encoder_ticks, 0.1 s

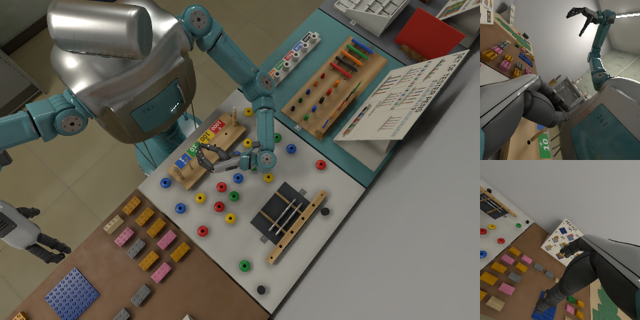R joints 30 114 25 105 113 -88 24, 394 -408 1217, 0 0 -100, 100 0 0, 96, tips 15 -12 123, 21 106 124, 4 106 125. L joints 65 18 -62 70 144 -92 1, 379 4 955, -99 -14 2, -14 99 -1, 3, tips 15 -37 124, 20 -55 125, 4 -55 125. Torso joints 219. Base. Camera 709 -135 1882, -22 21 -95, 68 73 1
2384,3344,2335,3242,3332,1045,2318,96,15,-12,123,21,106,124,4,106,125,2789,2251,1344,2847,3683,1005,2061,3,15,-37,124,20,-55,125,4,-55,125,219,0,0,2048

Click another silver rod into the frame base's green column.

2384,3344,2335,3242,3331,1045,2318,96,15,-12,123,21,106,124,4,106,125,2786,2248,1344,2836,3680,1000,2053,0,16,-50,120,20,-46,122,4,-50,122,219,0,0,2048
